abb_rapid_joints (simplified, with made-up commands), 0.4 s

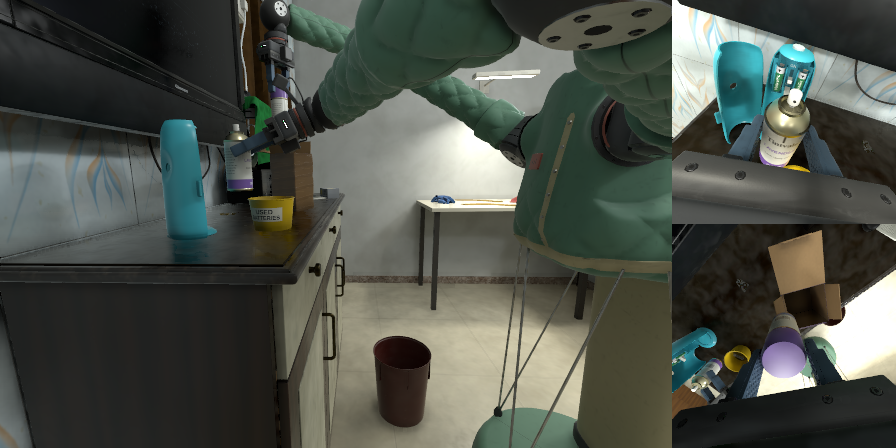R joints 133 28 -118 76 127 -95 -115, 857 -167 1323, 0 0 -100, -42 -91 0, 53. L joints 97 47 -92 119 30 -82 -94, 849 173 1122, 90 13 -41, 14 -99 0, 51. Torso joints 604. Base. Camera 598 786 1077, 9 -98 -17, -100 -9 -2
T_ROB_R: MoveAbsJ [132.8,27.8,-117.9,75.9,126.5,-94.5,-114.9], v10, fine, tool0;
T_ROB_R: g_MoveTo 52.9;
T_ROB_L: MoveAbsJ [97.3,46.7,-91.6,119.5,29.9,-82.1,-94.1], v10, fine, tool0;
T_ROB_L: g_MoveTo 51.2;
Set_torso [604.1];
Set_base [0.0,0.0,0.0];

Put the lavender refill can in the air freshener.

T_ROB_R: MoveAbsJ [133.4,33.2,-119.3,80.1,124.7,-94.2,-117.8], v200, fine, tool0;
T_ROB_R: g_MoveTo 43.2;
T_ROB_L: MoveAbsJ [97.3,46.6,-91.6,119.4,29.8,-82.0,-94.1], v10, fine, tool0;
T_ROB_L: g_MoveTo 41.2;
Set_base [0.0,0.1,0.0];
